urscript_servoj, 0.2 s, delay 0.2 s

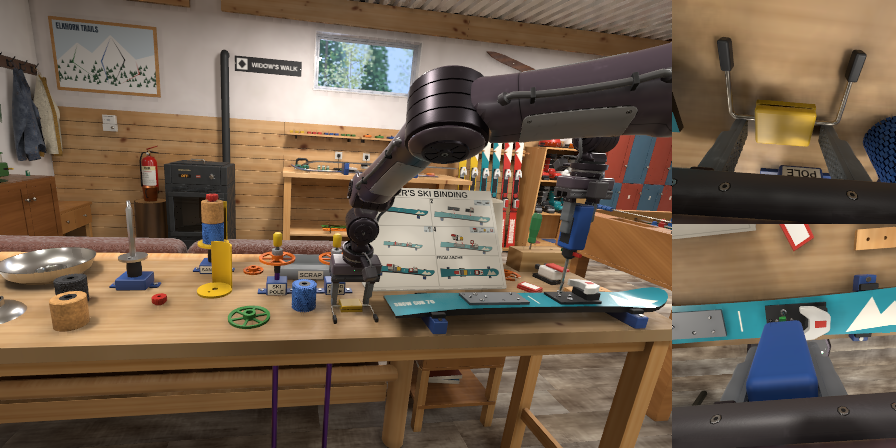R joints 124 37 -120 122 -69 19 9, 401 -139 222, -2 0 -100, -31 -95 0, 42. L joints 82 43 -112 63 -48 5 -84, 617 338 17, 23 -7 -97, 32 95 0, 68. Torso joints 784. Base. Camera -4 725 385, 85 -46 -24, -46 -88 6
servoj([2.1579, 0.6467, -2.0918, 2.1223, -1.2051, 0.3276, 0.1613]) # right
rq_move(158) # right
servoj([1.4299, 0.7528, -1.9624, 1.1025, -0.8400, 0.0904, -1.4671]) # left
rq_move(98) # left
set_torso([0.784])
set_base([0.000, 0.000, 0.0000])

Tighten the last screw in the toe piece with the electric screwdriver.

servoj([2.1374, 0.6409, -2.1007, 2.1126, -1.1947, 0.3074, 0.1570]) # right
rq_move(181) # right
servoj([1.4282, 0.7473, -1.9630, 1.0938, -0.8401, 0.0942, -1.4683]) # left
